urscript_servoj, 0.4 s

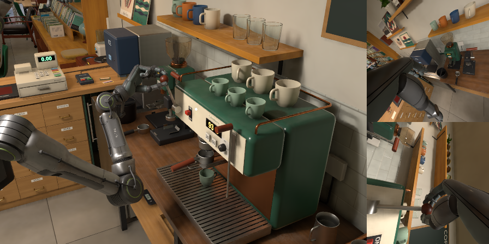R joints 28 33 131 -35 -71 -29, 637 -515 506, 35 -94 4, 80 32 50, 25, tips 18 34 148, 29 77 149, 7 77 149, -12 51 67, -26 50 61. L joints 120 8 38 14 -117 26, 710 -30 776, 0 0 -100, -100 0 0, 114, tips 18 13 147, 25 -124 148, 5 -124 149, -15 -125 145, -33 -123 122. Torso joints 877. Camera -573 -1006 978, 84 29 -45, 32 -95 -1
servoj([0.4897, 0.5830, 2.2778, -0.6073, -1.2450, -0.5040]) # right
rq_move(199) # right
set_thumb([0.018, 0.034, 0.148]) # right
set_index([0.029, 0.077, 0.149]) # right
set_middle([0.007, 0.077, 0.149]) # right
set_ring([-0.012, 0.051, 0.067]) # right
set_little([-0.026, 0.050, 0.061]) # right
servoj([2.0937, 0.1367, 0.6570, 0.2363, -2.0334, 0.4568]) # left
rq_move(0) # left
set_thumb([0.018, 0.013, 0.147]) # left
set_index([0.025, -0.124, 0.148]) # left
set_middle([0.005, -0.124, 0.149]) # left
set_ring([-0.015, -0.125, 0.145]) # left
set_little([-0.033, -0.123, 0.122]) # left
set_torso([0.877])

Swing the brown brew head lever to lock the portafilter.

servoj([0.3152, 0.4271, 2.2397, -1.0302, -0.8313, -0.3172]) # right
rq_move(232) # right
set_thumb([0.020, 0.051, 0.143]) # right
set_index([0.027, 0.066, 0.146]) # right
set_middle([0.007, 0.071, 0.146]) # right
set_ring([-0.012, 0.050, 0.067]) # right
set_little([-0.025, 0.049, 0.061]) # right
